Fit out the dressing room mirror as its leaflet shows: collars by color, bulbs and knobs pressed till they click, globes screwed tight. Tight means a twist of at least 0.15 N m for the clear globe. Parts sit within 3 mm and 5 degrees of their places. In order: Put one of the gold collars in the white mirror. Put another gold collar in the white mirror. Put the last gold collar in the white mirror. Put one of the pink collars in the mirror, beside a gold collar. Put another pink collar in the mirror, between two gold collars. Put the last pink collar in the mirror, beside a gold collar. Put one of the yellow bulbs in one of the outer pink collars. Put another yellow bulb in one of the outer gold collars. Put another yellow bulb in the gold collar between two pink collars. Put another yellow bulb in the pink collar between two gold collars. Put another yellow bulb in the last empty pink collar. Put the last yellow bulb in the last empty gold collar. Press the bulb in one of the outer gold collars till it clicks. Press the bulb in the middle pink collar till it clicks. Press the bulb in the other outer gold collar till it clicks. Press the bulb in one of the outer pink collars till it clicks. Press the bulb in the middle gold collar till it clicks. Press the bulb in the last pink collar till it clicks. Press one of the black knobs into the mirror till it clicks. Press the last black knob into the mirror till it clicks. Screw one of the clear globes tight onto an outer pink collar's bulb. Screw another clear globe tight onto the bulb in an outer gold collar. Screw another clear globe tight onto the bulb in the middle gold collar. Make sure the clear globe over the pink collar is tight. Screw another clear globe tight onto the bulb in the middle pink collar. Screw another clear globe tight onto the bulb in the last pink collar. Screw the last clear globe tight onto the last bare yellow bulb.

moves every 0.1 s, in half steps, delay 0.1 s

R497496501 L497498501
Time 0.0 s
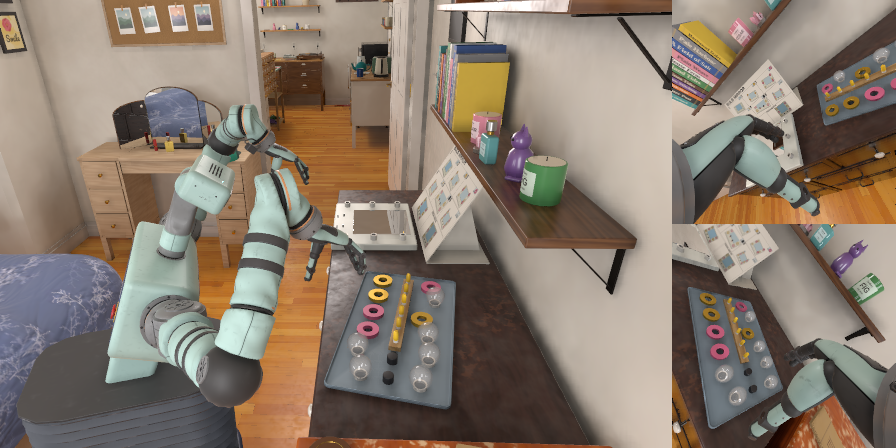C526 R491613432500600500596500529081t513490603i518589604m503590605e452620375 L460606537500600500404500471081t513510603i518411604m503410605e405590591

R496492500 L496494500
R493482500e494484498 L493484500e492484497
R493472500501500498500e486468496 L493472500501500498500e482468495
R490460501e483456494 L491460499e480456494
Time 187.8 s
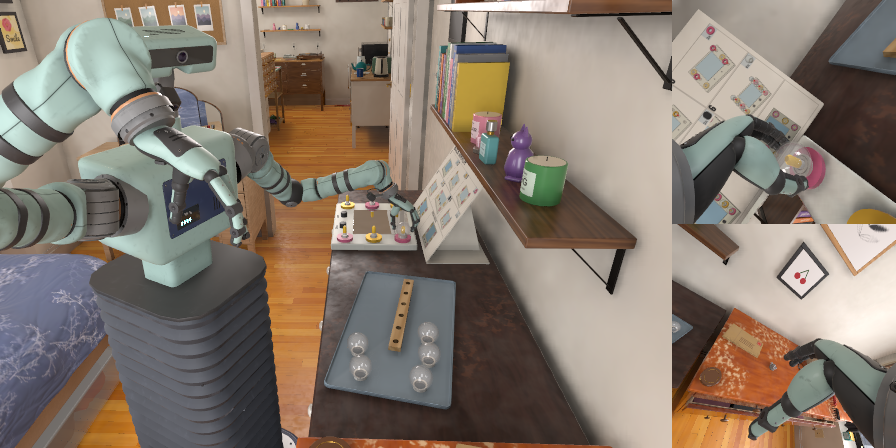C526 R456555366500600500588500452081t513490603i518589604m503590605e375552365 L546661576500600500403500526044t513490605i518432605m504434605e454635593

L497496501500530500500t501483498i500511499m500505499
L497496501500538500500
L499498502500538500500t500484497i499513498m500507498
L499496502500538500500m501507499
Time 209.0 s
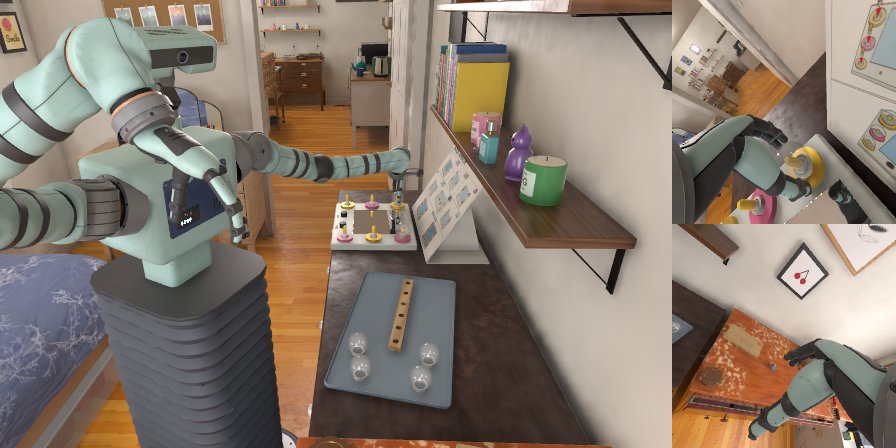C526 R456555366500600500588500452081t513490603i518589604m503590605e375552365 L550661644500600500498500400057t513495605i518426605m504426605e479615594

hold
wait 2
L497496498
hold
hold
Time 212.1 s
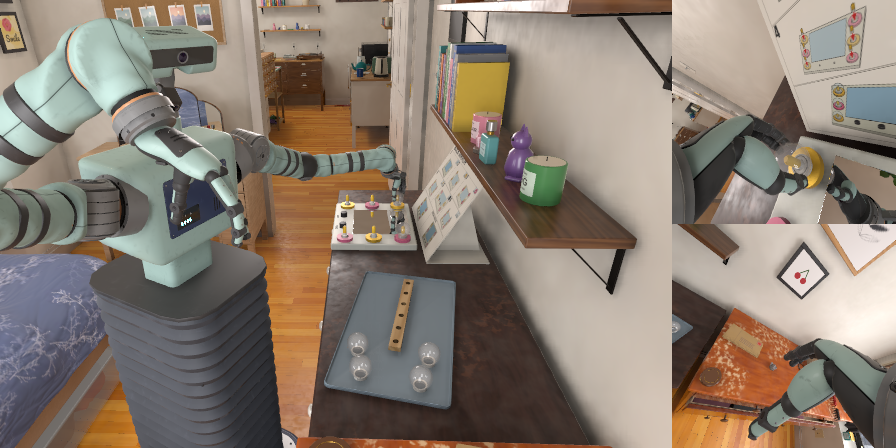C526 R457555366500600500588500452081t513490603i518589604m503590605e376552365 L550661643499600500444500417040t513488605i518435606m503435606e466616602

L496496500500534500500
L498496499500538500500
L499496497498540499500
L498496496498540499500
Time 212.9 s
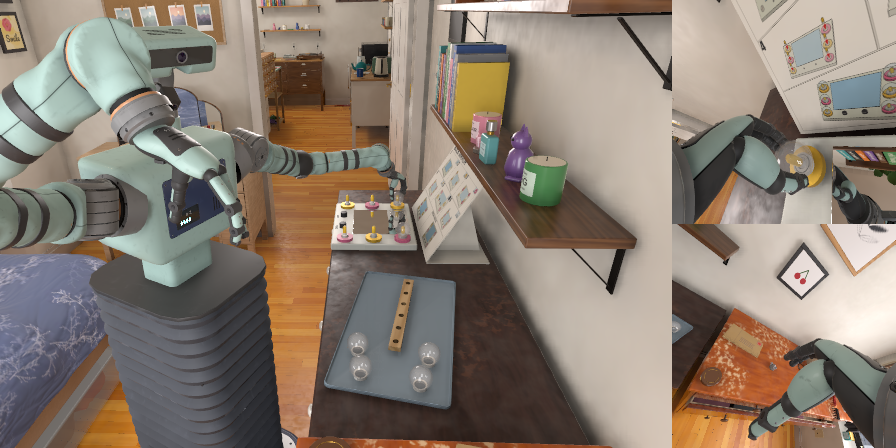C526 R456555366500600500588500452081t513490603i518589604m503590605e375552365 L550661644500600500426500433040t514488605i517435606m503437605e463615604

hold
Lt495485497i500512498m501504499
L499496497500498500500t497493499i500505499m501502499
L499496497500494500500t500501500i500499500m500499500
L499496497500492500500t500501500
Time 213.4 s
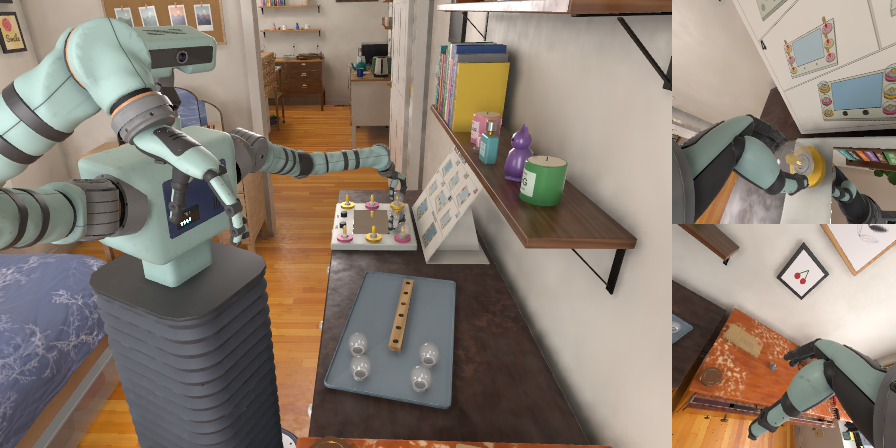C526 R456555366500600500588500452081t513490603i518589604m503590605e375552365 L550661644500600500427500432041t513489605i517435605m503437605e463615604

L499496497500494500500t500501500i500498500m500498500
L497496498500496500500t500502500i500498500m500498500
L497496498500496500500t500504500i500496500m500496500
L498494499t500508500i500491500m501488500
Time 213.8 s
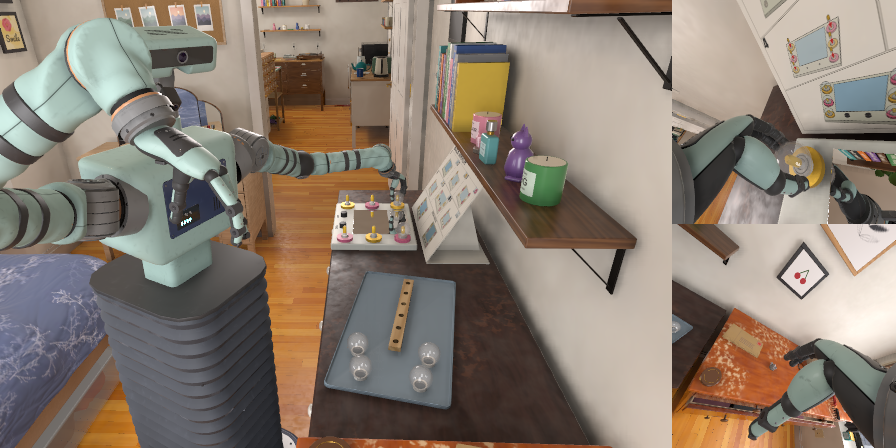C526 R456555366500600500588500452081t513490603i518589604m503590605e375552365 L550661644500600500430500429046t513491605i517432605m502434605e463615604

L497490501t500512500i500487500m501482499
L497476501t500514499i500488500m501483499
L497458498i501490500m500490500
L494442475500502500500m500496500
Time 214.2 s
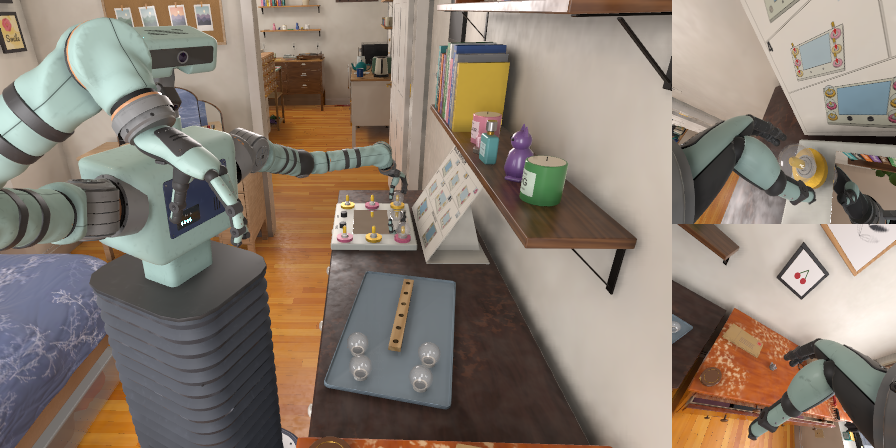C526 R456555366500600500588500452081t513490603i518589604m503590605e375552365 L550658644499600500430500428074t513504604i517418606m503416605e463614604

L492434445500506500500t499502500
L488448411498512499500
L485472382498516499500
L484488369500520500500
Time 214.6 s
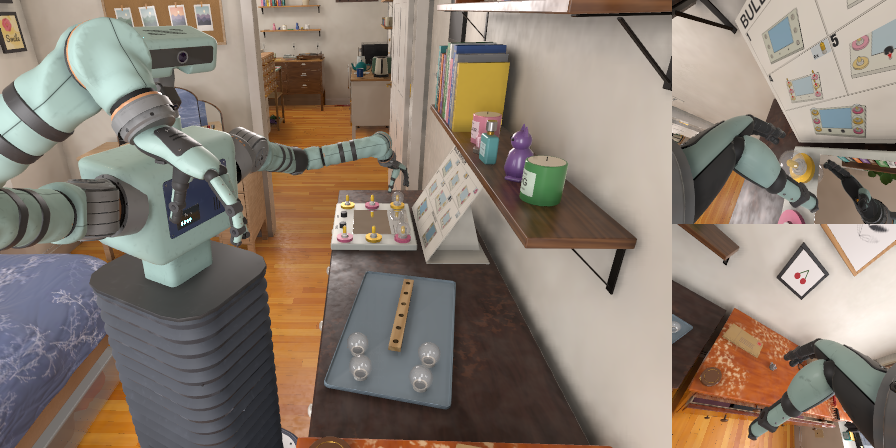C526 R456555366500600500588500452081t513490603i518589604m503590605e375552365 L549647629500600501426501433081t513508604i518414605m503414605e458613607

L482496365499524502500
L482500365496528502500
L481500367496528502500
L479500366497530501500
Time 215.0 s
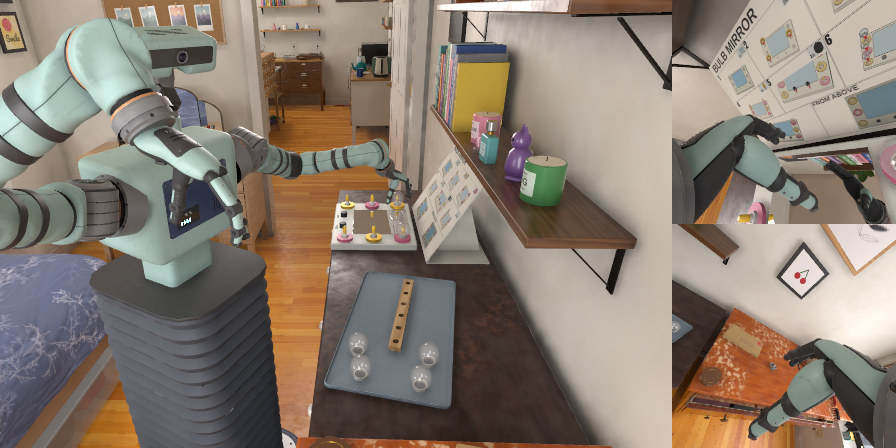C526 R456555366500600500588500452081t513490603i518589604m503590605e376552365 L545647600500600501415501448081t512507604i518415605m503414605e454616607

L476500366497532501500
L474500365497532501500
L474500365497532501500
L473500367497534501500
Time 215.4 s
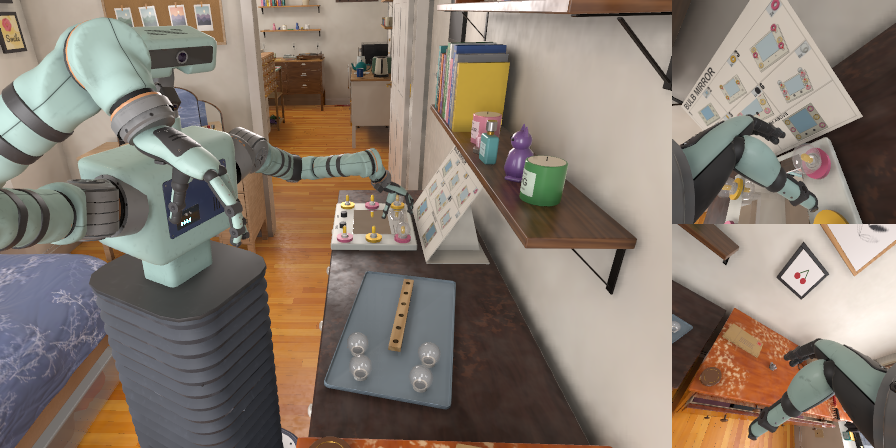C526 R456555366500600500588500452081t513490603i518589604m503590605e375552365 L540647570500600501405501469081t512507604i518415605m503414605e456618605

L471500367499534502500
L468500368499534502500e548518466
L468498368497534501500e550524456
L466498367497534501500e552526448
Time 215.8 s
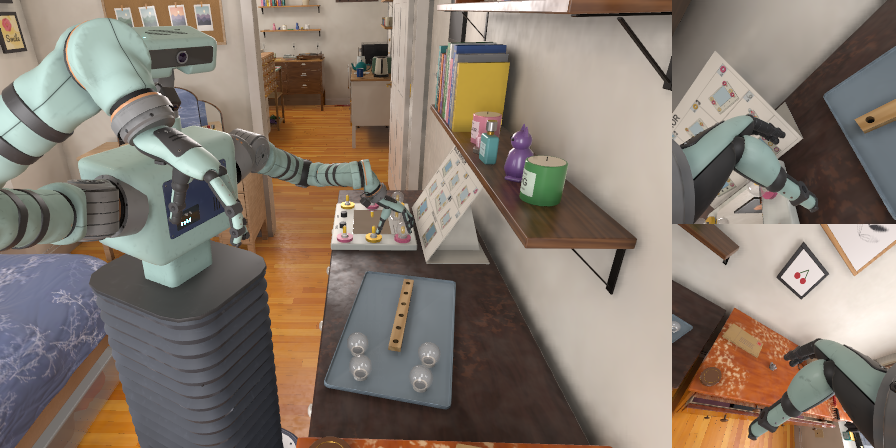C526 R456555366500600500588500452081t513490603i518589604m503590605e375552365 L534648541500600501400500494081t512507604i518415605m503414605e466621599

L465500369497534501500e553528439
L462500369497534501500e554532430
L461498368497534501500e552532419
L460498370497534501500e547532411
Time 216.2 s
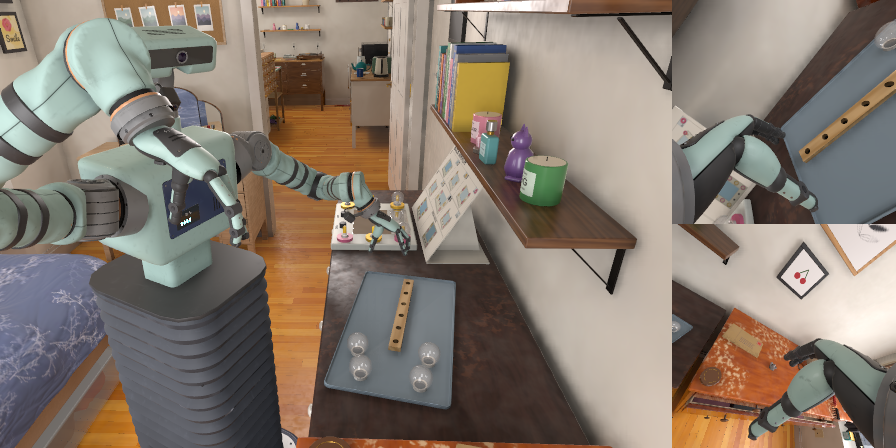C526 R456555366500600500588500452081t513490603i518589604m503590605e375552365 L526649513500600501402500519081t512507604i518415605m503414605e477627586

L458498372497532501500
L457500371497530501500
L454498371497530501500
L451500372499528502500
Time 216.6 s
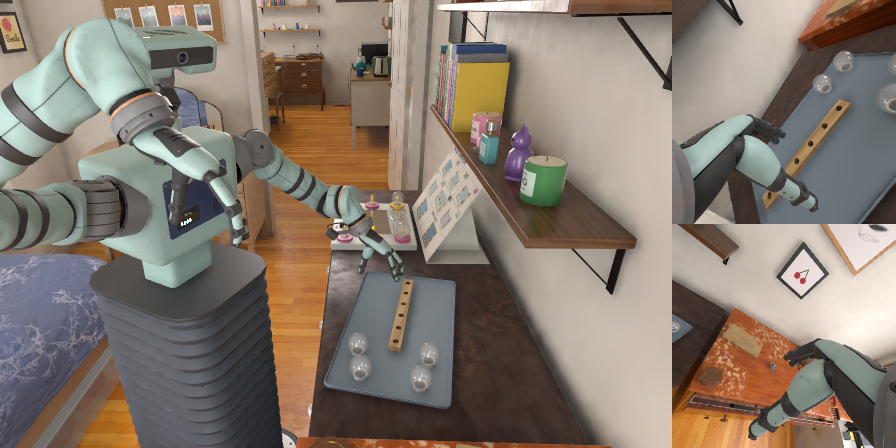C526 R456555366500600500588500452081t513490603i518589604m503590605e375552365 L517649484500600500409500541081t512507604i518415605m503414605e487633565

L452500375497526501500
L455506381497522501500
L458514390498520499500
L468520420498516499500
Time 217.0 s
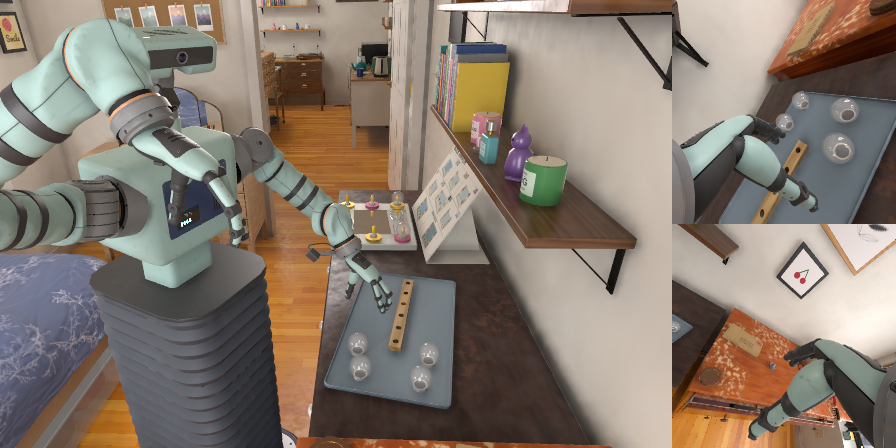C526 R456555366500600500588500452081t513490603i518589604m503590605e375552365 L508650461500600501416499555081t512507604i518415605m503414605e490636542

L480524454497510501500
L489518481
hold
L499498502
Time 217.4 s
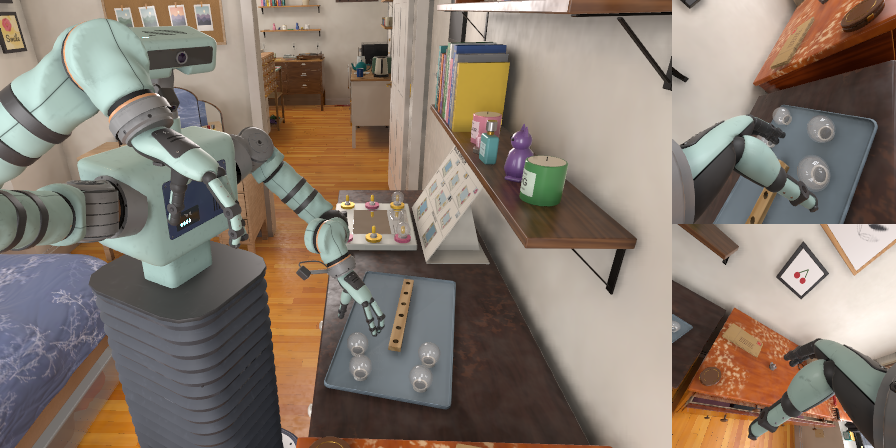C526 R456555366500600500588500452081t513490603i518589604m503590605e375552365 L503656448500600500421500561081t512507604i518415605m503414605e489637533

hold
hold
hold
L501498503
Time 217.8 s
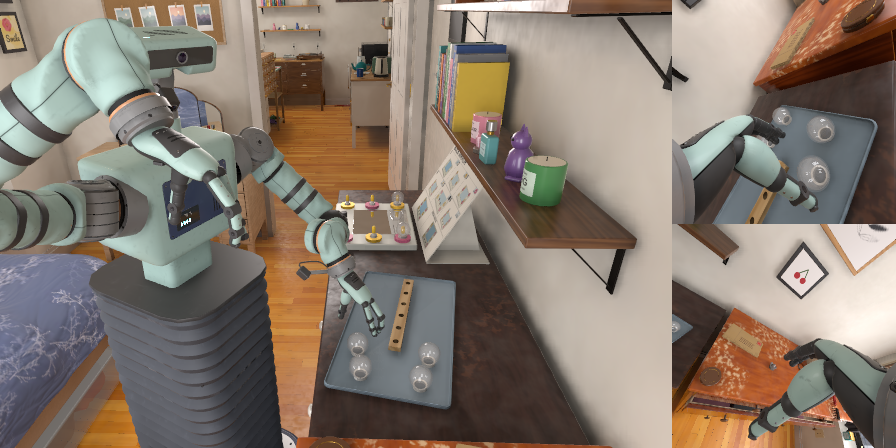C526 R456555366500600500588500452081t513490603i518589604m503590605e375552365 L503656448500600500421500561081t512507604i518415605m503414605e489637533

L501498506
hold
hold
hold
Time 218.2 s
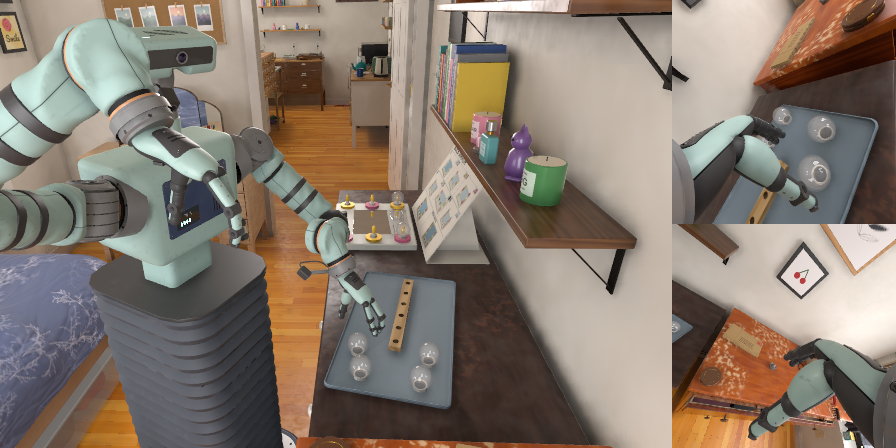C526 R456555366500600500588500452081t513490603i518589604m503590605e375552365 L504656448500600500421500561081t512507604i518415605m503414605e489637533

L500516504t500495500i500502500m500504500
L500536504t500494500i500503500m500505500
L500546504i500503500m500506500
L498548503t500496500i500504499m500505500
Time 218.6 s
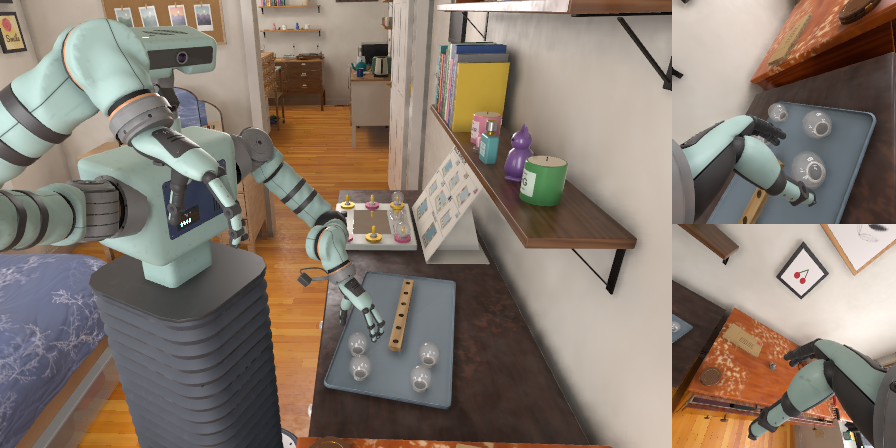C526 R456555366500600500588500452081t513490603i518589604m503590605e375552365 L504661449500600500421500561072t513502605i518417606m503418605e488638535

L498536503t500495500i500504500m500505500
L499522502t500494500i500504500m500505500
L499510502t500495500i500505500m500505500
Lt500495500m500505500
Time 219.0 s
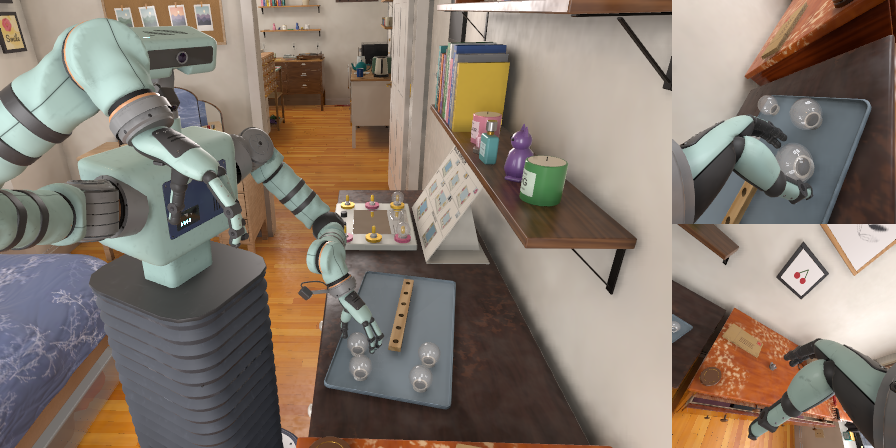C526 R456555366500600500588500452081t513490603i518589604m503590605e375552365 L504669449500600500421500561062t513497604i518422606m503424605e486640537

Lt500495500i500504500m500505500
Lt500495500i500505500m500505500
Lt500496500i500505500m500505500
Lt500496500i500504500m500505500
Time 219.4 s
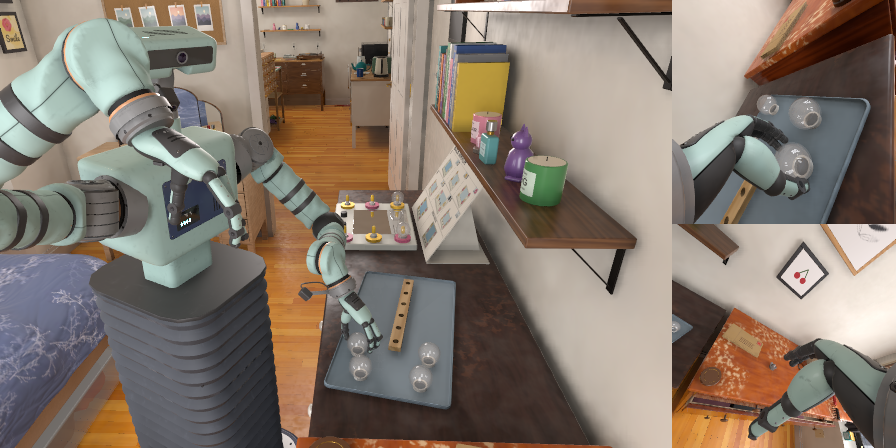C526 R456555366500600500588500452081t513490603i518589604m503590605e375552365 L504669449500600500421500561051t513492604i518428605m503430605e486640537

Lt500496500i500505500m500505500
Lt500496500i500505500m500505500
Lt500501500i500505500m500500501
Li500502500m500499500
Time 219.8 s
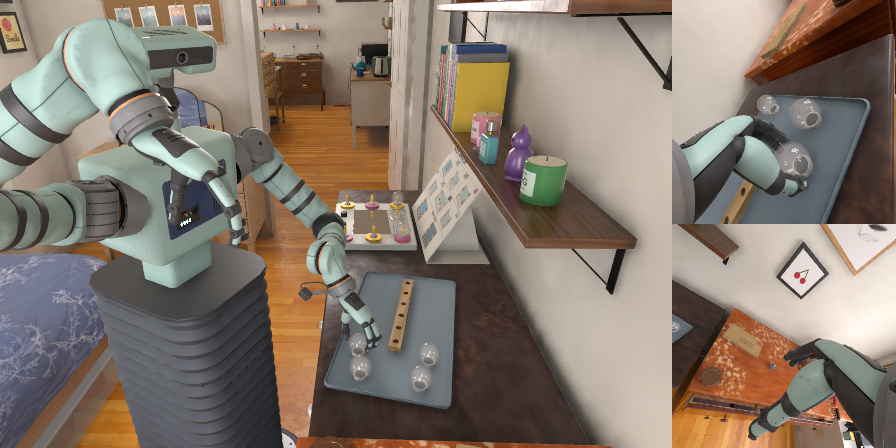C526 R456555366500600500588500452081t513490603i518589604m503590605e375552365 L504669449500600500421500561044t513489605i518433605m503434605e486640537

Lt500496500i500502500m500501500
Lt501490499i500504499m500503499
Lt501486499i500506499m500504499
Lt501488499
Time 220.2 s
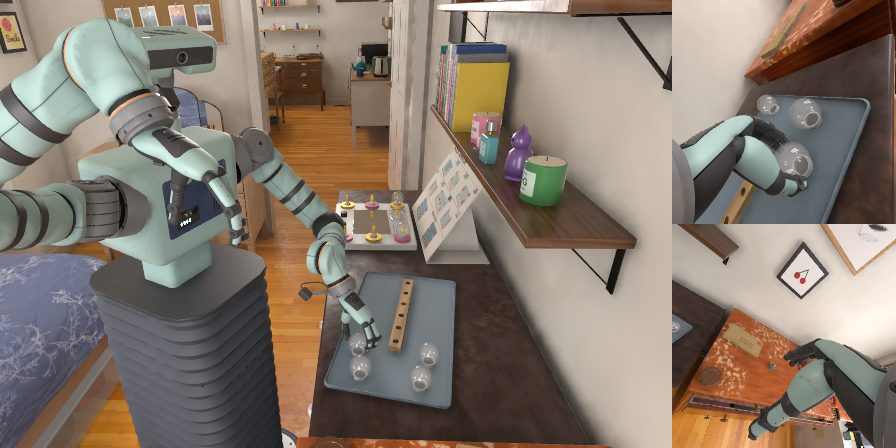C526 R456555366500600500588500452081t513490603i518589604m503590605e375552365 L504669449500600500421500561043t513489605i518434605m503434605e486640537

L501494503i500507499m500505499
L501478503
L500456504
L504430517t500488498e519482500
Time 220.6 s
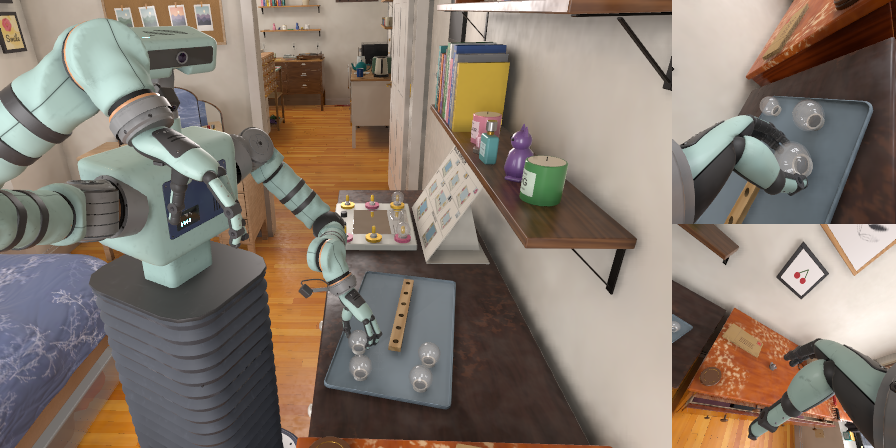C526 R456555366500600500588500452081t513490603i518589604m503590605e375552365 L504666449500600500421500561042t513488605i518434605m503435605e486640537

L511414535e525474513
L523424569e523476546
L534442600500502500500
L537466616
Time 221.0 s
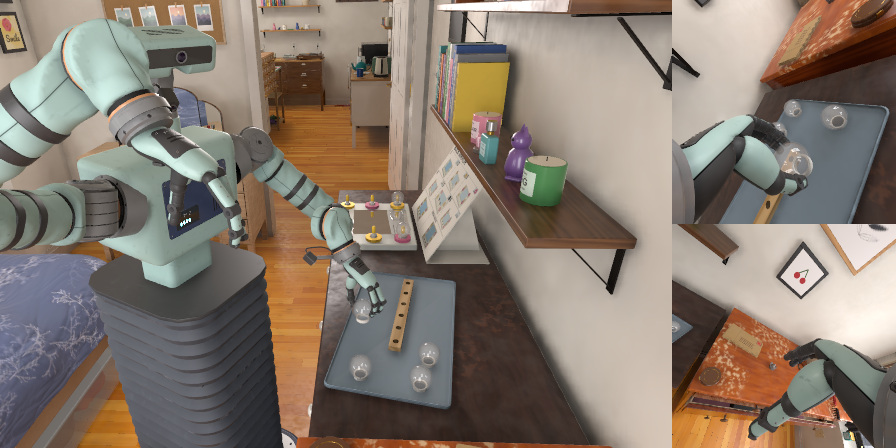C526 R456555365500600500588500452081t513490603i518589604m503590605e375552365 L508650459500600499421501562041t513488604i518434605m503435605e491635541

L539482622
L536492625
L531496626e463470621
L527496626503502499500e451466618
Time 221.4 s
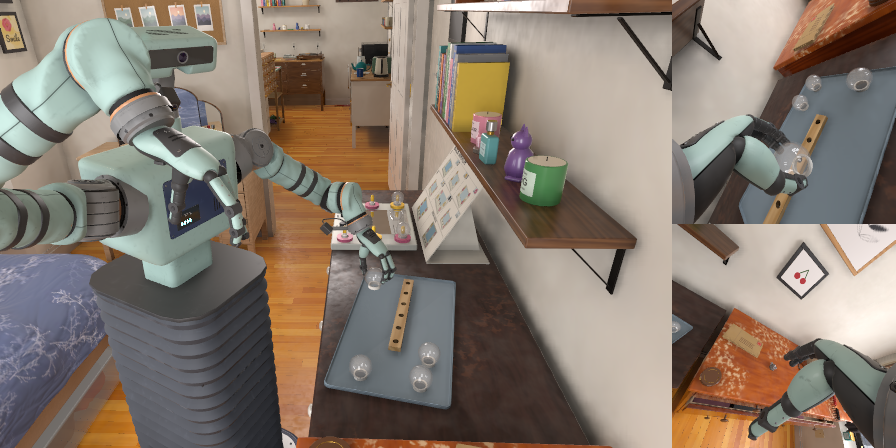C526 R456555366500600500588500452081t513490603i518589604m503590605e375552365 L516647486500600499422501562041t513488604i518434605m503435605e489630567

L523496628e441460612
L518498628e432456604
L514498627e424456594
L511496628e416460579
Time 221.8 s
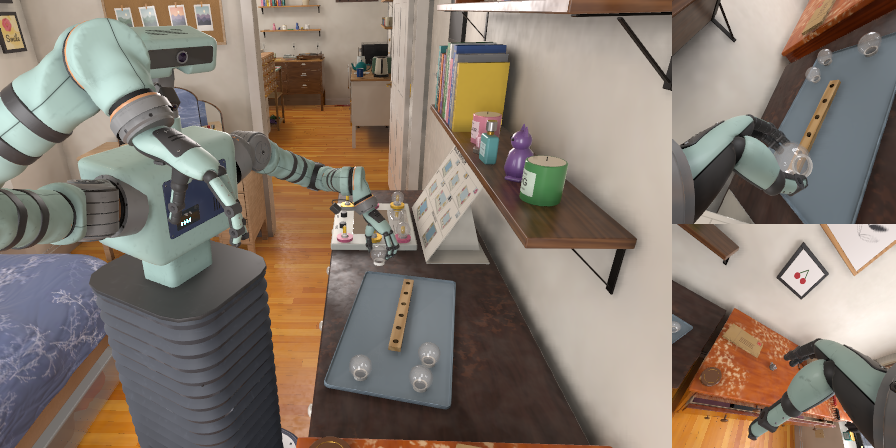C526 R456555366500600500588500452081t513490603i518589604m503590605e375552365 L521646514500600499423501563041t513488604i518434605m503435605e476621592

L509496627502502501500e414470564
L507496627e414478550
L505498626e417486537
L502498627e423490527
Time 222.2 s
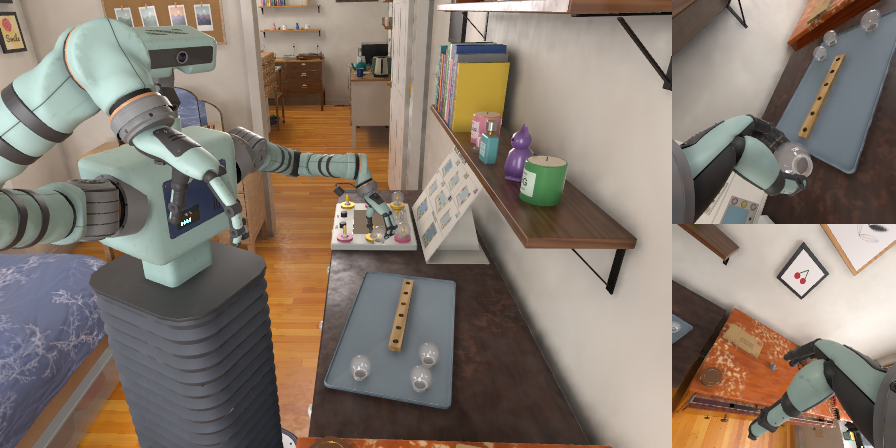C526 R456555366500600500588500452081t513490603i518589604m503590605e375552365 L523646542500600499423500564041t513488604i518434605m503435605e457614607

L499498628e431494520
L498498619
L496498604
L495498575502500501500
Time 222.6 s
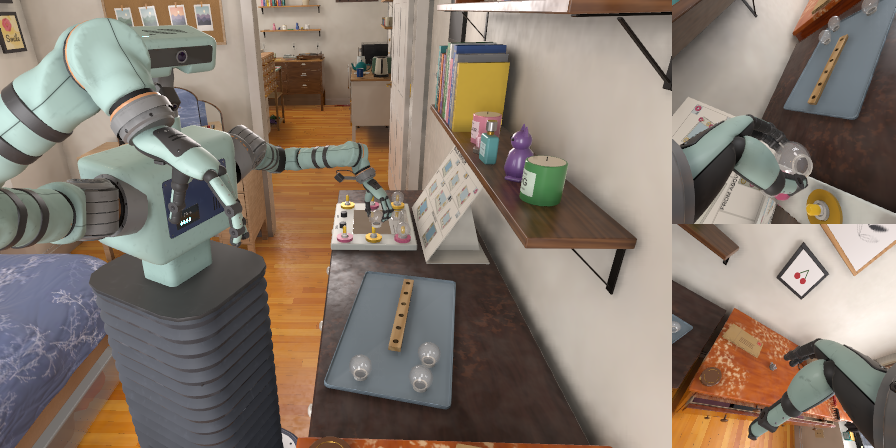C526 R456555366500600500588500452081t513490603i518589604m503590605e375552365 L523645568500600499423501564041t513488604i518434605m503435605e442613612

L496498547
L497498524
hold
hold
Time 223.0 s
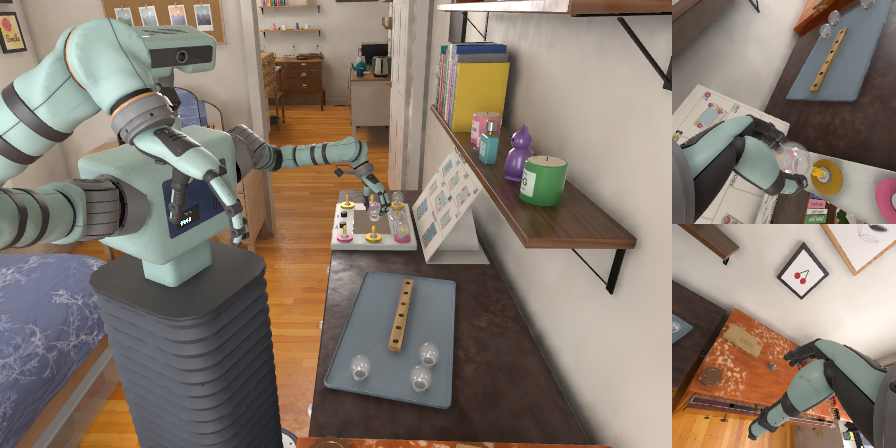C526 R456555366500600500588500452081t513490603i518589604m503590605e375552365 L523645577500600499423500564041t513488604i518434605m503435605e438612613

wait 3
L498498499
hold
hold
L496516500
L494536501
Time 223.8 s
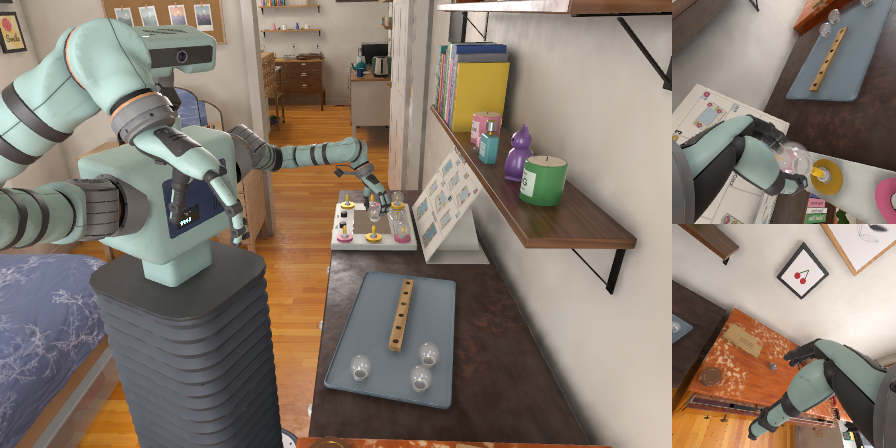C526 R456555366500600500588500452081t513490603i518589604m503590605e375552365 L523646577499600500423500564041t513488604i518434605m503435605e438612613

L494548501
L496552502e490540482
L497542501
L498526499501504498500
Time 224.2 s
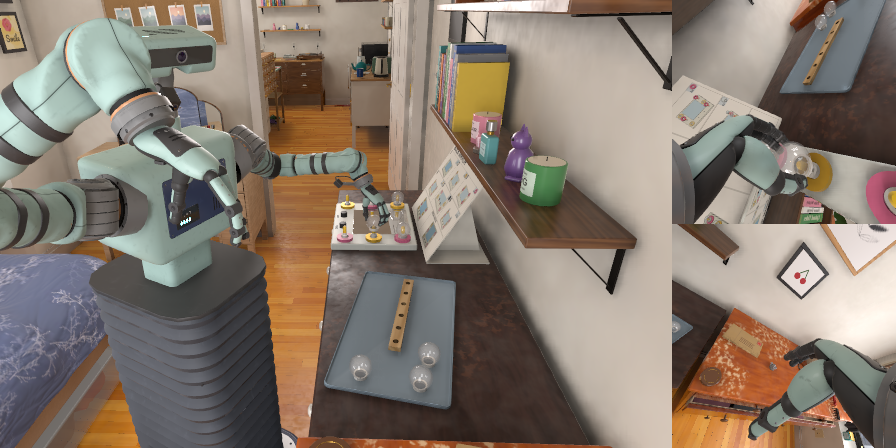C526 R456555366500600500588500452081t513490603i518589604m503590605e375552365 L522656577499600500423500564041t513488604i518434605m503435605e436618610

L497510501500528500500
L497500501500554500500
L497500501500576500500t502488499i499507500e552488500
L497500501500594500500
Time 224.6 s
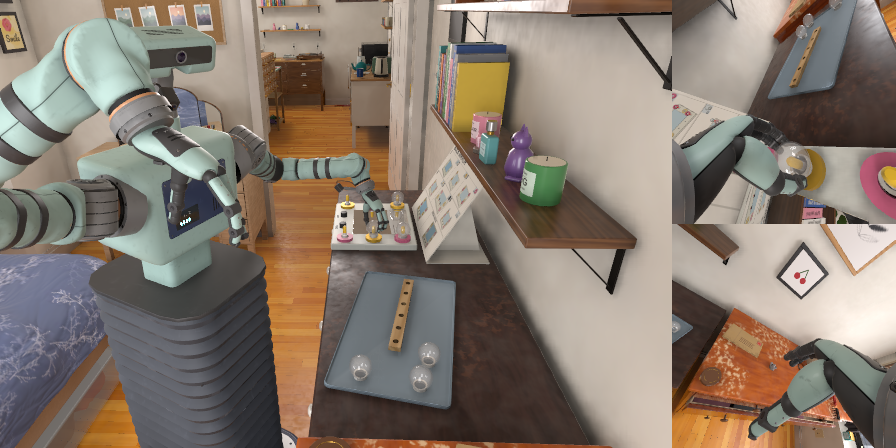C526 R456555366500600500588500452081t513490603i518589604m503590605e375552365 L522660577500600500434500575041t512488604i518434605m503435605e439619609

L499500502500600500500
L499500502500598500500
L496498502500586500500
L498498503502568501500
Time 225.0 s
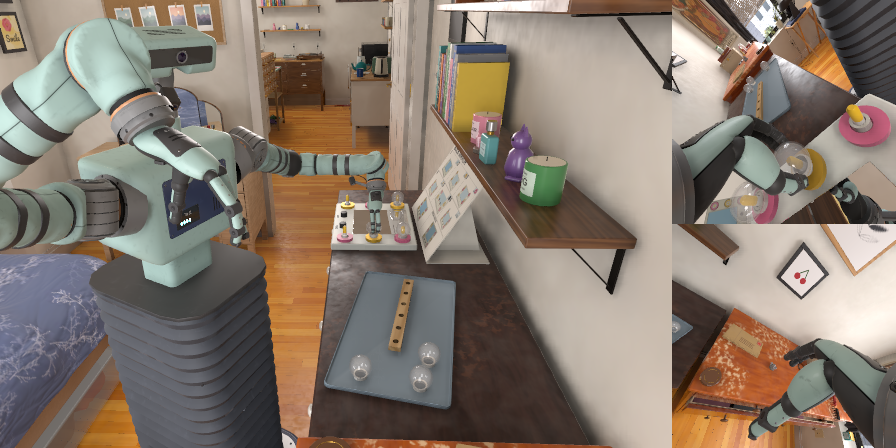C526 R456555366500600500588500452081t513490603i518589604m503590605e375552365 L522660577500600500506500600041t514488604i517434606m503435605e455614608

L498498503502540501500
hold
Lt499489498m501504499
hold
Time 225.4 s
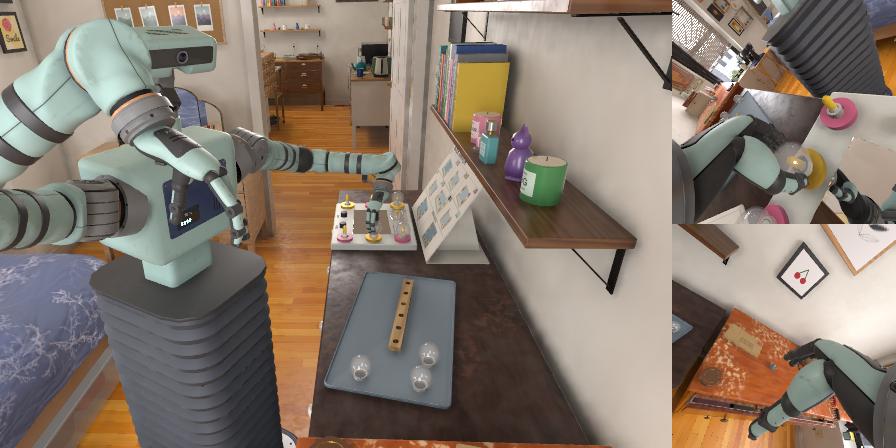C526 R456555366500600500588500452081t513490603i518589604m503590605e375552365 L522660577500600500537500593041t514488605i517434606m503435605e462611606

Lt499492499i500506499m501503499
L497498501t501497500i500502500m500502500
Lt501501500i500499500m499500500
L497496501t501501500m499499500
